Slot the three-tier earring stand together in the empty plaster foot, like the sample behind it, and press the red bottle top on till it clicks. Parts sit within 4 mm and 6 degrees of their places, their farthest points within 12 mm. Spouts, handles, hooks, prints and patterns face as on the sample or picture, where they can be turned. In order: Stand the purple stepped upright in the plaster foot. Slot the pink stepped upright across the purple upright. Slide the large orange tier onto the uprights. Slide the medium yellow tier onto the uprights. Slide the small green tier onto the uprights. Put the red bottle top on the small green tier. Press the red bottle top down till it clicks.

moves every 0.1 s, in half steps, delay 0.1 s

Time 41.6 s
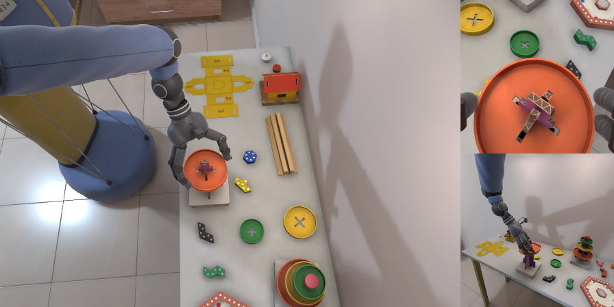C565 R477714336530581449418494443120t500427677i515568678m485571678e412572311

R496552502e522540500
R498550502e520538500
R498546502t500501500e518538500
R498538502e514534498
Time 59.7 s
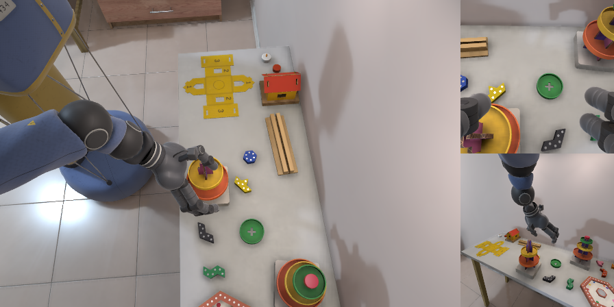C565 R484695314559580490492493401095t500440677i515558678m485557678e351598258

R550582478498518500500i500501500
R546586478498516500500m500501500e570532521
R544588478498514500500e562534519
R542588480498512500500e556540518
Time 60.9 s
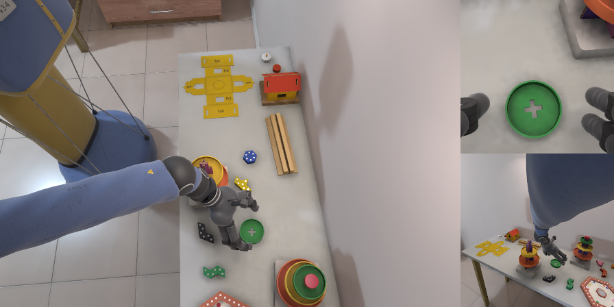C565 R508742301554581477471492405098t500439677i515559678m485559678e381620267

hold
hold
hold
R502506502t500505500i500496500m500496500
R506516500i500495500m500495500
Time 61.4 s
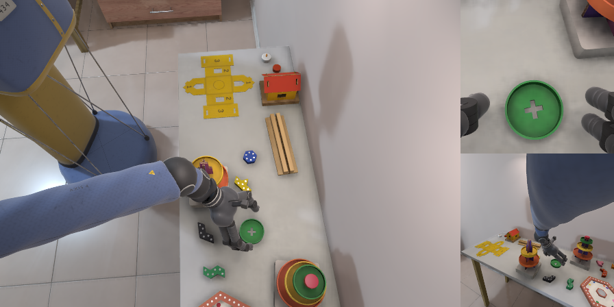C565 R509742300554581477471491405098t500439677i515559678m485559678e381620268

R508530498i500495500
R510536498t500502500m500497500
R508532498t500497500i500499500m500500499
R506520500t500501500i500497500m500497500
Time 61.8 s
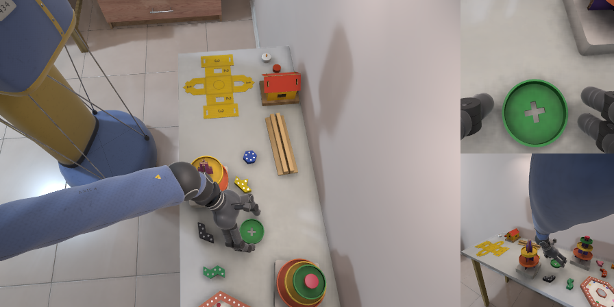C565 R511749300554581476471491405089t500443677i515554678m485555678e383624269

R502508502i500499500m500499500
R500500502t500504500i500497500m500496500
Rt500502500i500501500m500501500
Rm500501500
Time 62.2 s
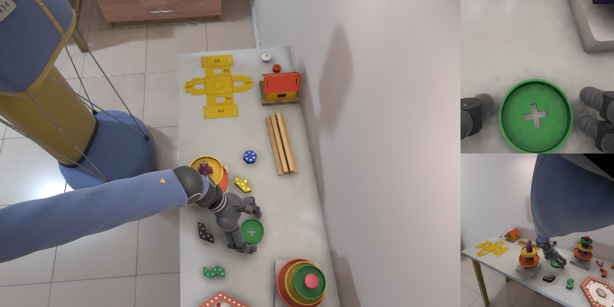C565 R512752299554581477471492405085t500444677i515552678m485552678e384625269

Rt500504500i500496500m500496500
Rt500511500i500495500
Rt500510500i500495500m500495500
R498496502t500505500i500495500m500495500
Rt500499500i500495500m500499500
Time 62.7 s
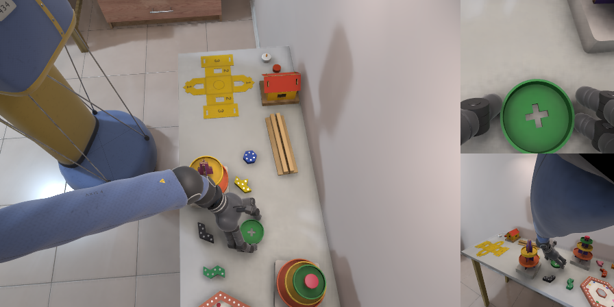C565 R512752299554581477471492405074t500453677i515549678m485549678e384625269

Rt500501500i500499500
Rt500503500m500499500
Ri500501500
Rt500504500m500498500
Ri500499500m500497500
hold
Rm500496500
R498488502i500499500
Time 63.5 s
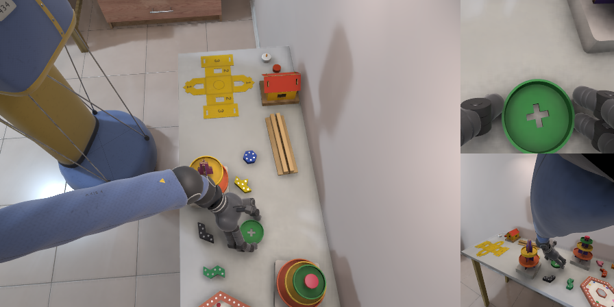C565 R512752299554581477471491405071t500454677i515546678m485549678e384625269

R498476502
R498462502
R496450504
R492434510
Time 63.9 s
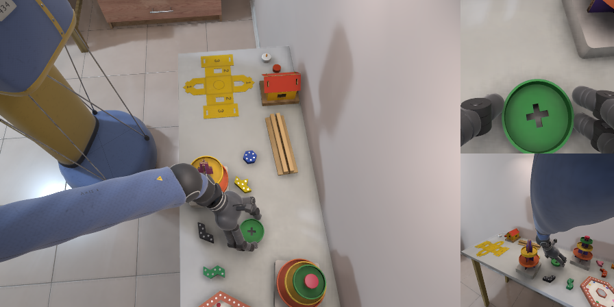C565 R511747299554581477471492405070t500454677i515545678m485548678e383624269

R488422514500498500500e486466494
R482412522e482458494
R474408530500496500500e476458492
R466408538e474460492
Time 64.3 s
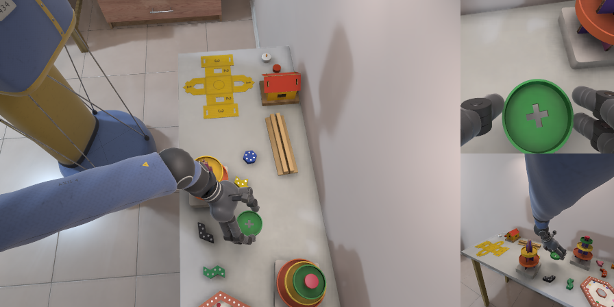C565 R508730303555581477473492404070t500454677i515545678m485548678e379616267

R462410542500496502500e476462494
R458414546500496502500e478460496
R456418550500496502500
R452422554500496500500
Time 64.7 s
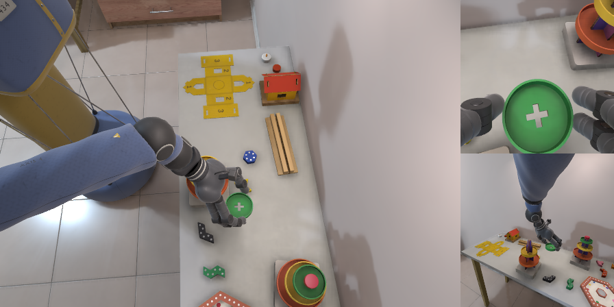C565 R500712311555581479476492403070t500455677i515545678m485548678e373606265

R450426558500496502500
R447432560500496502500
R445438562500496502500e488464504
R445452560e494468506
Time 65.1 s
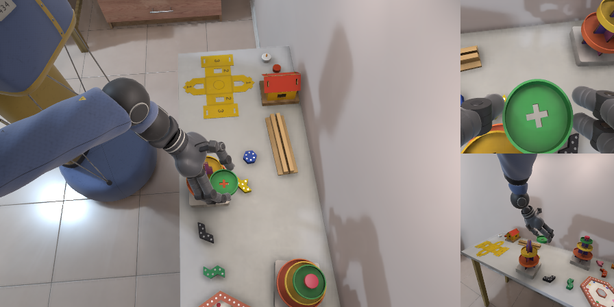C565 R490697323556580481479492403069t500455677i515545678m485548678e369599265

R448466558500498502500e498474506
R456488550
R464504540500498502500
R476514528
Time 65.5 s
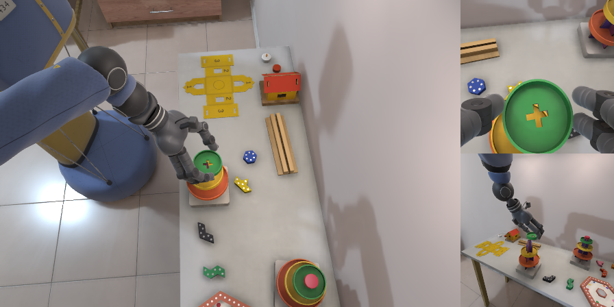C565 R479692334556581482480492402069t500455677i515545678m485548678e369592267

R486514516
R492510510t500503500i500499500m500497500
hold
hold
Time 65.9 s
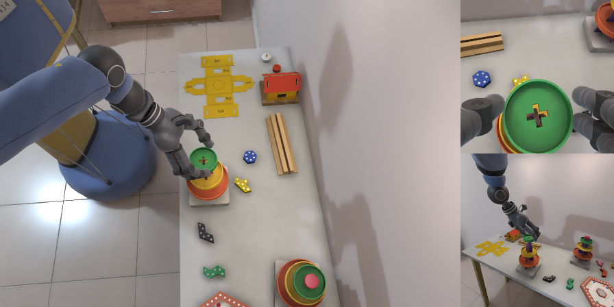C565 R477695337556581482481492402069t500455677i515545678m485548678e371593268

hold
R498498502
R496502502500498500500
R496504502
R498504502
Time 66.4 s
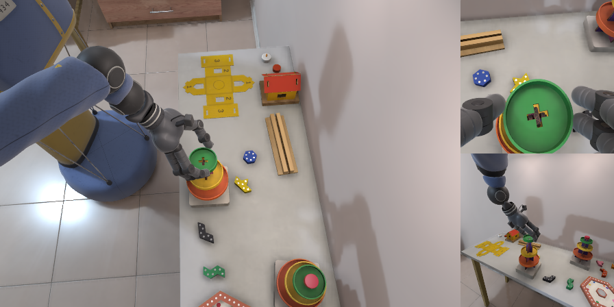C565 R477696336556581483481492402068t500456677i515545678m485548678e371594267

R498504504
R498506504
R498506502
R498506502
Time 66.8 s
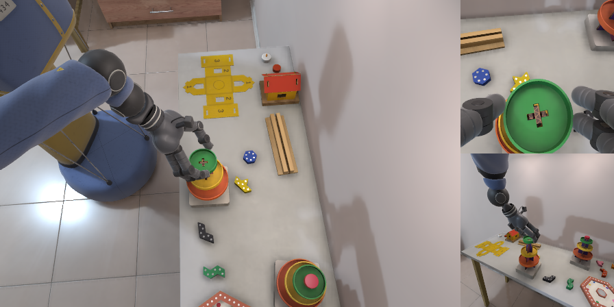C565 R477697337556581483482492402068t500456677i515545678m485548678e371595267

hold
hold
hold
R500504504t500503499i500498500m500496500
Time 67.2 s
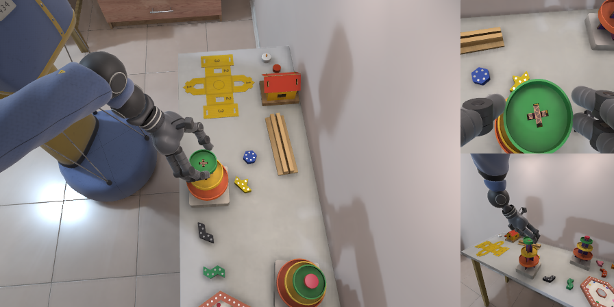C565 R477698336556581483481492402068t500456677i515545678m485548678e371596267

R500512504
R498524502
R498528502e502518496
R498524502e502514498
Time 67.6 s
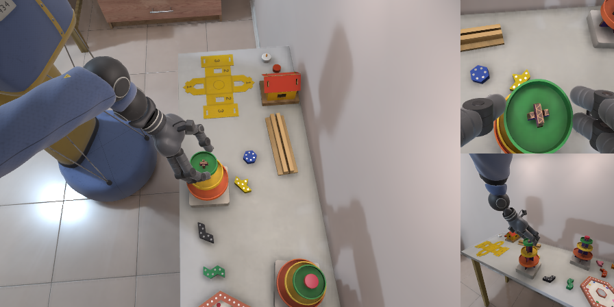C565 R477702337556581483482492402066t500456677i515543678m485548678e372597267

R498516504
R496508504
hold
R498498502
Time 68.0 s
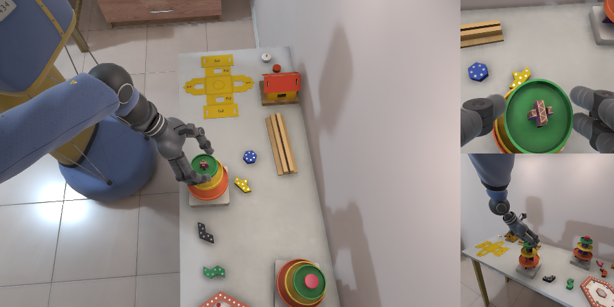C565 R477706337556581483481492402066t500457676i515543678m485547678e373599267

hold
Rt500501500m500498500
Rm500499500
R498500502t500499500i500501500m500501500
Rt500498500i500503500m500502500
R496500504t500496500i500504500m500504500
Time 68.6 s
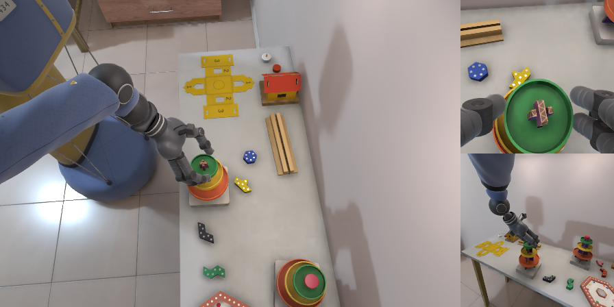C565 R477706336556581483482492402067t500456676i515543678m485548678e373599267

R494498504t500495500i500505500m500505500
R492496506t500487500i500512500m500511500
R490492506t500487500i500512500
R486490506m500505500
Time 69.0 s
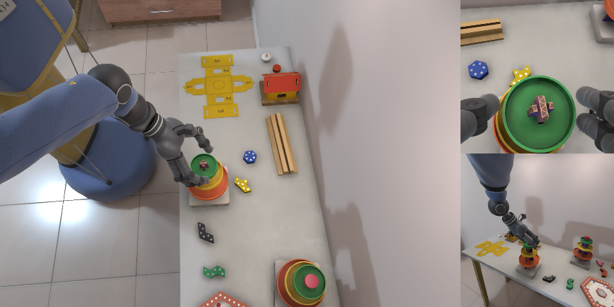C565 R476706337556581483482492402085t500447677i515552678m485556679e373599267

R478486508
R470482512
R466478514
R468478512
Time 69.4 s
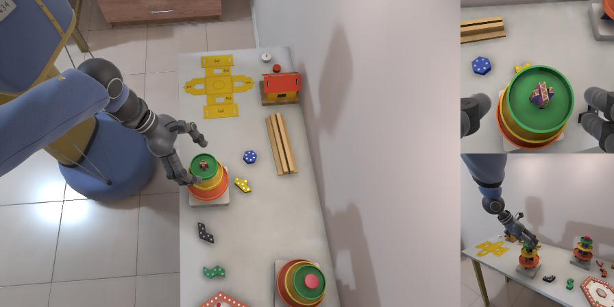C565 R471704338556581483481492402096t500440677i515558678m485559678e371598266

R474482510
R482488508
R490494504498500500500
hold
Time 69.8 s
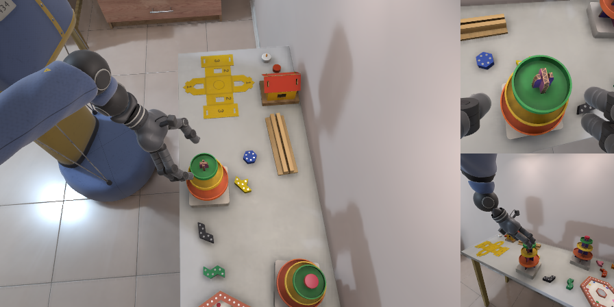C565 R466701340556581483482492402096t500440677i515558678m485559678e369596266

hold
hold
R490492508t500509500i500492500m500492500e492496496
R482486514t500513500i500488500m500489500
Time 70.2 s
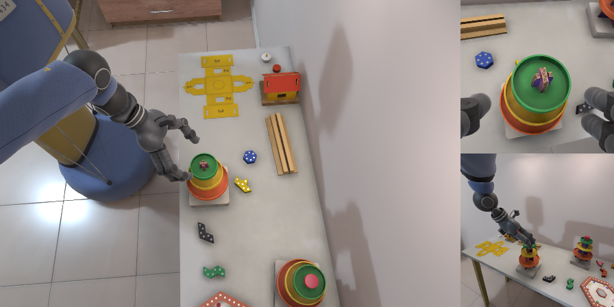C565 R466701340556581482482491402095t500440677i515558678m485559678e369596266

R486480532i500488500m500489500
R498480550500502500500t500511500i500488500m500488500
R523482570498502500500t500511500i500488500m500488500e576466553
R543488584498502500500t500501500i500499500m500499500e597464571
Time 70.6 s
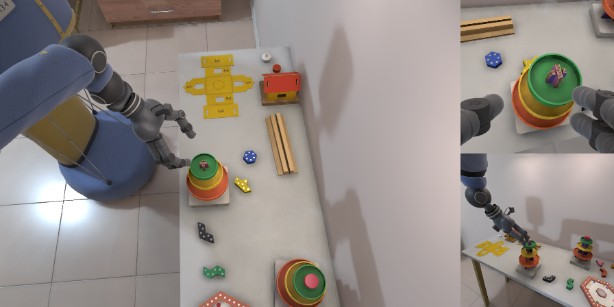C565 R464697347556581482481492402066t500455677i515544678m485545678e374592270

R555492590498502500500t500504499i500496499m500496499e603470581
R557494588498504500500t500503500i500496500m500496500e599480581
R557498586t500504500i500496500m500496500e595488587
R557500588498504498500t500507499i500494499m500494499e591490589
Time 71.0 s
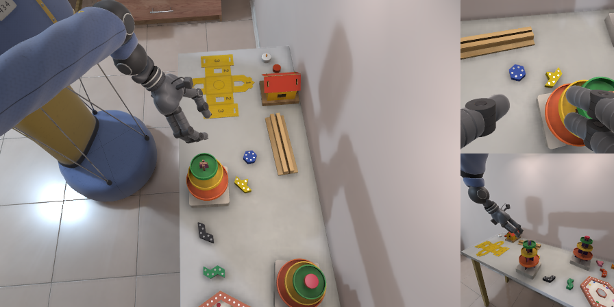C565 R476697365556580479479490403055t500461676i515538678m485539678e396584287

R557502589t500501500i500499500m500499500e583494589
R557504590498502498500t500505499i500496499m500495499
R555508588496504498500t500498501i500501501m500500501
R553510590
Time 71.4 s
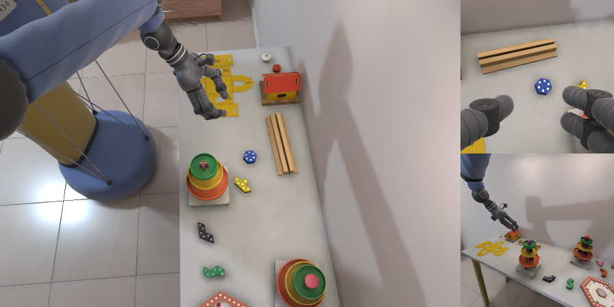C565 R489698383556580477476489404047t500465676i515534677m485535678e415581308

R553512592498504498500
R551512590498504498500e559506601
R549514590498504498500e549480618
R547514588498504498500e543484618
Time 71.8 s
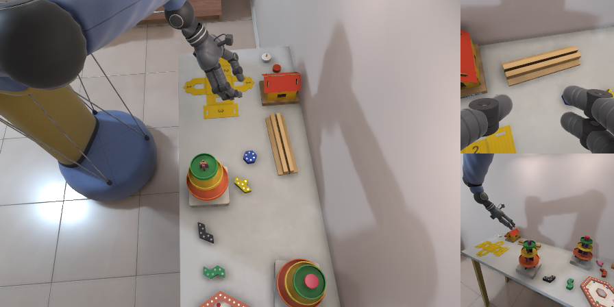C565 R501701402555579474473487405051t500463677i515536678m485536679e430582331

R547518588498502498500e541508606
R545524588498502498500
R545526586498504498500
R543528586498504498500e529512616
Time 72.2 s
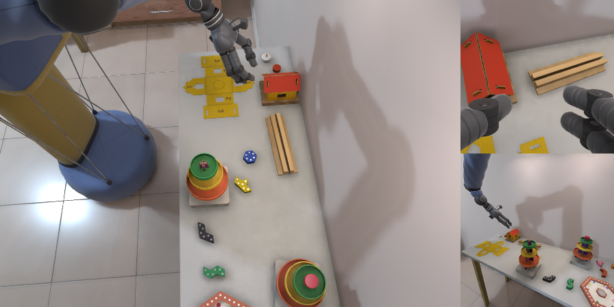C565 R511706420555578470470485406051t500462677i515536678m485536679e438582355

R541532588498502498500e523508622
R541532590498502498500e523528610
R541542586498502498500
R541548582498504498500
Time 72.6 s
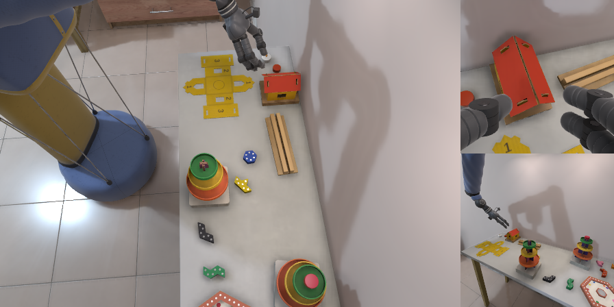C565 R521713438554577467467484407051t500462677i515536678m485536679e444585380

R541554578
R539558574498502498500e519584582
R539564564e517592570
R536572556500502498500
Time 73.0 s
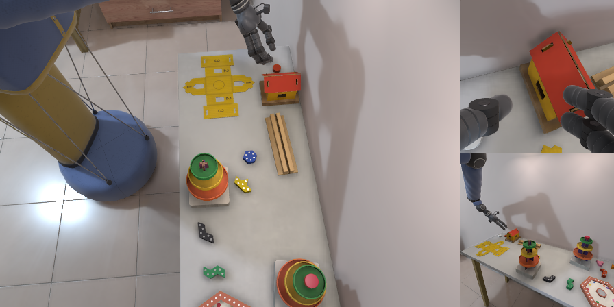C565 R530726454554577465465482408051t500462677i515536678m485536679e448600399

R532568540
R526558528500500498500
R520544514
R512528506e504546504
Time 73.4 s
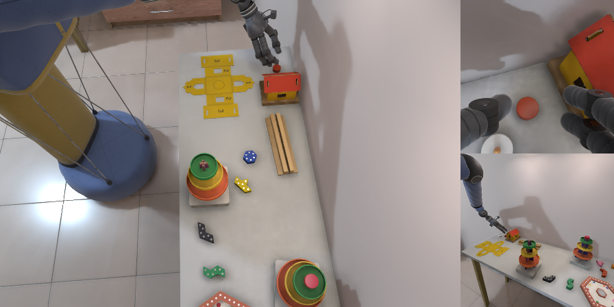C565 R537740462553576464463482409051t500462677i515536678m485536679e449615412

R504514500e504532492
R500504498
hold
R498496500500500498500
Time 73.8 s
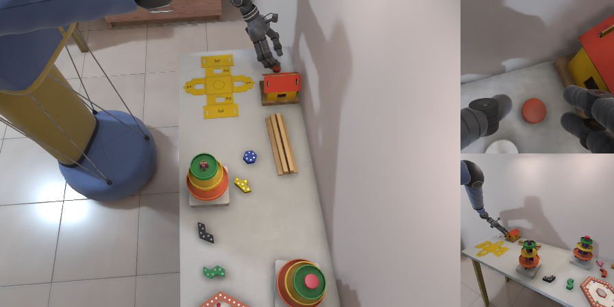C565 R539743463554576464464482409051t500462677i515536678m485536679e450621412

hold
R498498500t500503500i500497500m500496500
R500506498t500505500i500494500m500494500
R502514498t500505500
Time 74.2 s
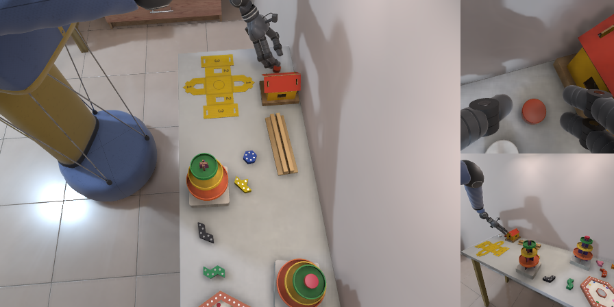C565 R539743463554576464464483409048t500464677i515535678m485535679e450621412

R504526496t500503499i500497499m500497499e502536496
R508534494t500502500i500499500e506558488
R508534492
R506524492
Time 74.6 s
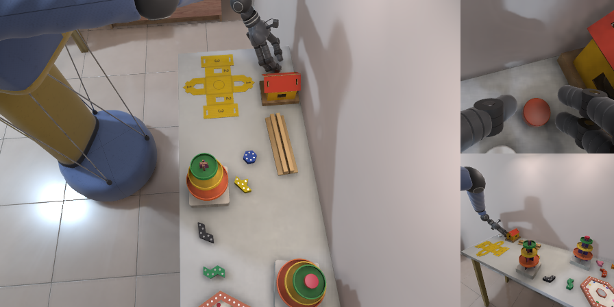C565 R540749462554576464464482409040t500468676i515531678m485530678e450627411

R502512498
hold
hold
R498502498t500501501i500497500m500498501
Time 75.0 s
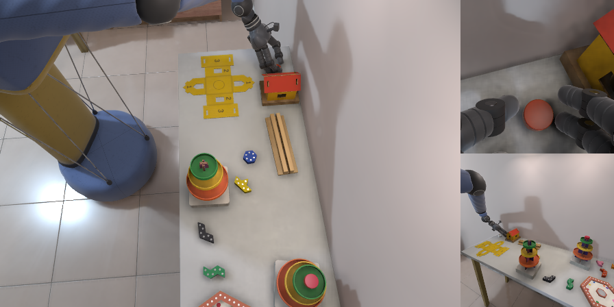C565 R541751461555576464463483408038t500470676i515531678m485530678e451631411

Rt500504501i500494500m500490501
R498500498t500504500m500490500
Rt500505500i500494500m500494500
Rt500506500i500494500m500496500
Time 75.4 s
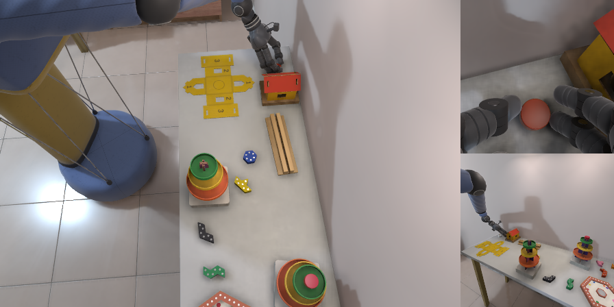C565 R541751461555576464464483408029t500473677i515525678m485524679e451630410

Rt500502499i500499499m500497499
Rt500504498i500498498m500495498
Ri500499499
Rt500505499i500498500m500494499
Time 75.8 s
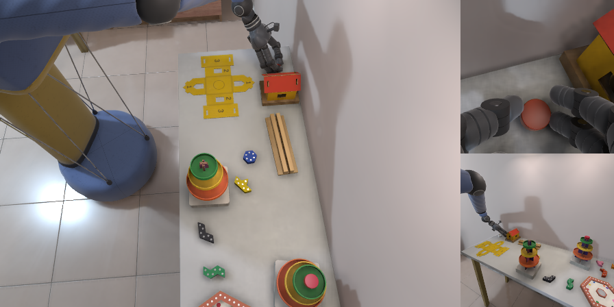C565 R541752461554576464464482409025t500475676i515522677m485524678e451631411

hold
hold
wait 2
R498490498
R498478498
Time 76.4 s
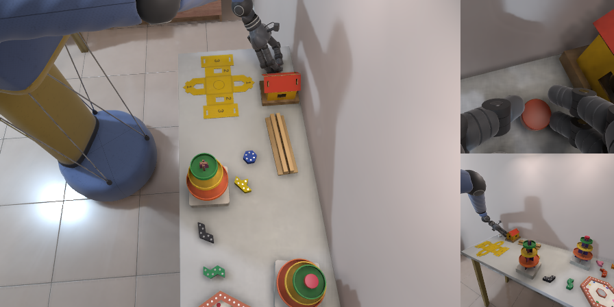C565 R541751461554576464464482409024t500475677i515520677m485524679e451631411

R498460498t500503499
R496446498500498500500t500502499i500501500
R492430490500496500500
R488420480500496500500m500495498
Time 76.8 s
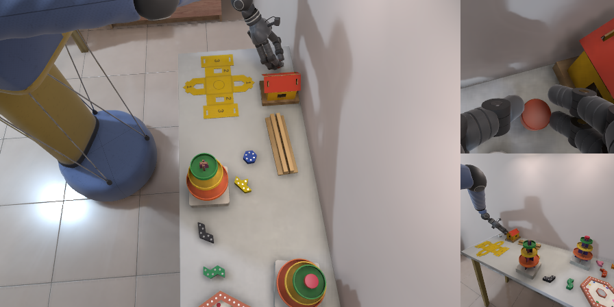C565 R541743461555576464465482408025t500475677i515520677m485523679e451625409

R482412466500494500500
R476410454500492500500
R469414440500492502500
R465422432500492502500t500504499m500495499
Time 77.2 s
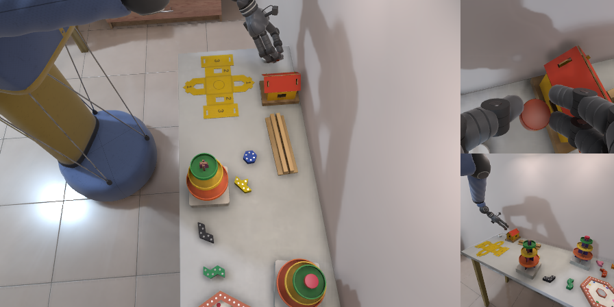C565 R537725453557575467469483406025t500474677i515521677m485523678e450610397

R461428426500492500500t500505499i500499500e479414420
R459434424500490500500m500494499e471408422
R455440420498490502500m500493498
R455446416498490502500
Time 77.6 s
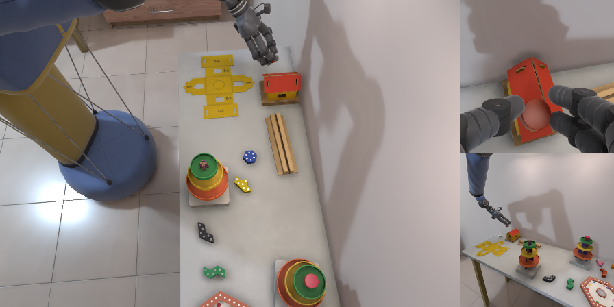C565 R529710437560575472476483404024t500475677i515520677m485524679e446592378

R455452414500490502500
R455456414500490502500
R455462416500490502500
R457464422500490502500
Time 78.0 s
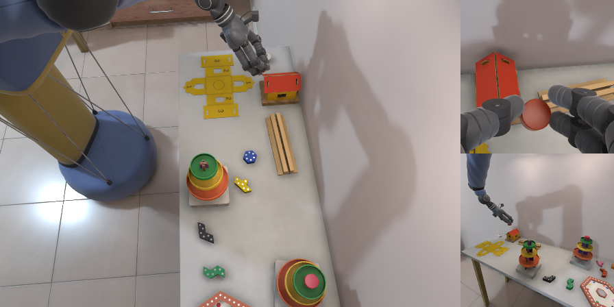C565 R519701419561575476484483403024t500475677i515520677m485523679e438581356

R457468420500490502500e453494384
R455468414498488500500
R453472408498488500500
R451474408500488500500t500503499i500501500m500494498
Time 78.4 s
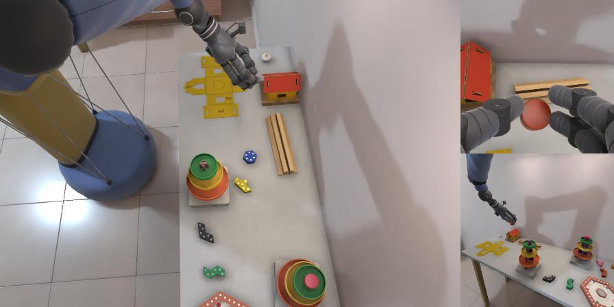C565 R510694401563575481492482402024t500475677i515520677m485523679e427577331

R451476410500490502500t500502499
R451478410500490502500e415502385
R451482410500490500500e407508385
R451484408500490500500m500495499e399518385
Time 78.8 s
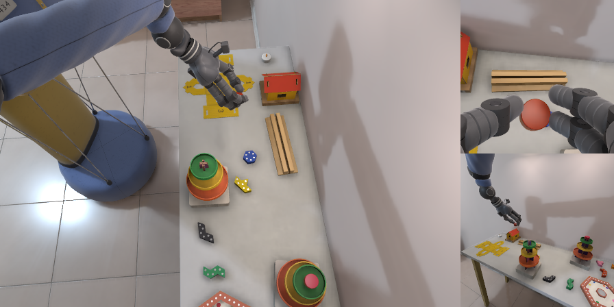C565 R500690381564576487500482402025t500474677i515521677m485523678e411575307

R449488406500490502500e395528389
R451490406500490500500e387534391
R451494408500490500500
R449500408500492500500
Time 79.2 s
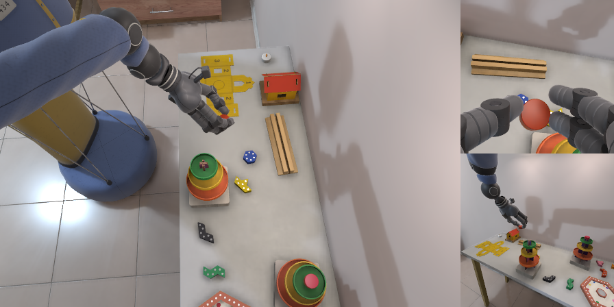C565 R489688361565576492508482402025t500474677i515521677m485523679e388579284

R453506414500494500500
R457512422498494500500e395548431
R465518438
R474520452500498500500
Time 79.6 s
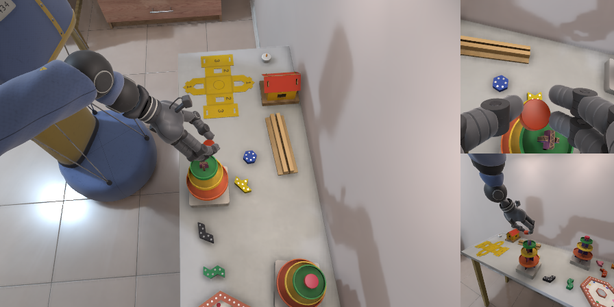C565 R480690343565576495513482402025t500474677i515521677m485523679e365589266

R482522468500498502500
R488518482
R494510494
hold
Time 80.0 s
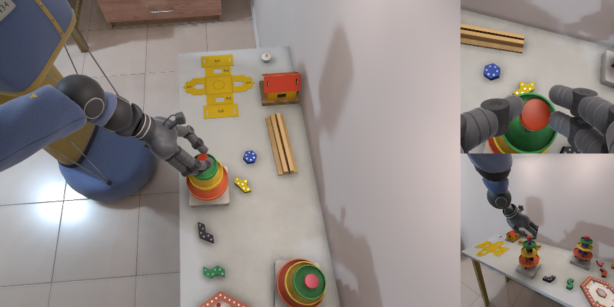C565 R476695336565576495514482403025t500474677i515521677m485523679e356595261

hold
hold
hold
R498502504494502500500
R498506504488502500500
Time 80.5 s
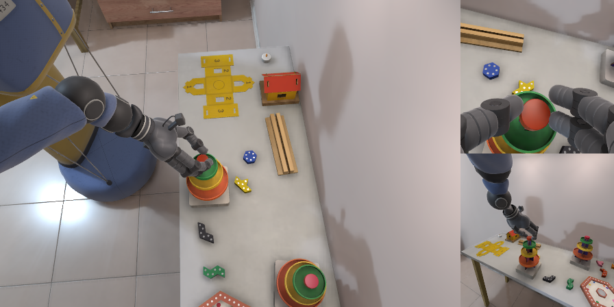C565 R476695336565576495514482403025t500474677i515521677m485523679e355596260

R500510504490502500500
R498512504
R496512502
R496508502e496506496
